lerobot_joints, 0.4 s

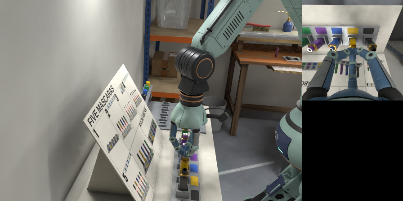R joints -33 32 101 -7 41 -23, 408 279 102, 0 0 -100, 48 88 0, 0, tips 0 -7 146, 5 3 146, -6 3 146. Torso joints 280. Base. Camera 431 977 559, 10 -91 -41, -99 -13 4
{"j1.pos": -33.4, "j2.pos": 31.8, "j3.pos": 101.2, "j4.pos": -6.5, "j5.pos": 40.9, "j6.pos": -23.2, "grip.pos": 0, "thumb_x.pos": 0.0, "thumb_y.pos": -6.5, "thumb_z.pos": 146.0, "index_x.pos": 5.3, "index_y.pos": 3.0, "index_z.pos": 146.2, "middle_x.pos": -5.6, "middle_y.pos": 2.9, "middle_z.pos": 146.0, "t1.pos": 280.0, "forward.pos": 0.0, "left.pos": 0.0, "turn_left.pos": 0.0}

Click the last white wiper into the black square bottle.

{"j1.pos": -28.8, "j2.pos": 25.3, "j3.pos": 105.8, "j4.pos": -6.0, "j5.pos": 38.8, "j6.pos": -20.7, "grip.pos": 95, "thumb_x.pos": 0.0, "thumb_y.pos": -77.3, "thumb_z.pos": 148.5, "index_x.pos": 67.1, "index_y.pos": 38.5, "index_z.pos": 148.8, "middle_x.pos": -67.7, "middle_y.pos": 39.4, "middle_z.pos": 148.0, "t1.pos": 280.0, "forward.pos": 0.0, "left.pos": 0.1, "turn_left.pos": 0.0}
